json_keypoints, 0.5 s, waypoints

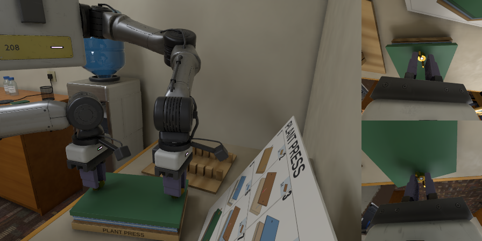R 463 4 82, 0 0 -100, 52 -86 0, 17. L 613 134 83, 0 1 -100, 47 -88 -1, 20. Base. Camera 959 -150 392, -72 62 -32, 65 76 0
{"right": {"points": [462.9, 4.3, 201.8, 453.2, 20.3, 81.8, 472.4, -11.8, 81.8]}, "left": {"points": [612.8, 132.8, 202.7, 622.4, 116.1, 82.6, 603.4, 151.4, 82.9]}, "base": [0.0, 0.0, 0.000]}

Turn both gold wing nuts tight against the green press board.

{"right": {"points": [463.6, 3.7, 202.0, 468.5, 23.6, 82.1, 458.7, -15.6, 82.0]}, "left": {"points": [614.0, 132.7, 203.5, 607.9, 114.5, 83.4, 619.5, 152.6, 83.6]}, "base": [0.1, 0.0, 0.000]}
